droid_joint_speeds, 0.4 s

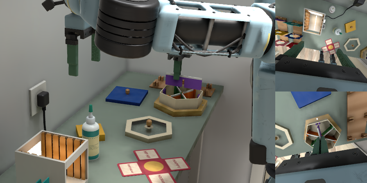R joints 29 54 -26 110 59 -101 33, 374 -376 115, -1 0 -100, -3 -100 0, 3. L joints 103 42 -86 99 96 -97 58, 455 213 324, 0 0 -100, 0 -100 0, 110. Torso joints 520. Base. Camera 12 1142 661, 30 -88 -37, -94 -33 4

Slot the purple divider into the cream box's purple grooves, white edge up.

[-0.01, -0.02, -0.04, -0.04, -0.04, 0.06, -0.07, 1.00, 0.00, 0.00, 0.00, 0.00, 0.00, 0.00, 0.00, 0.00, 0.000, 0.000, 0.000, 0.000]
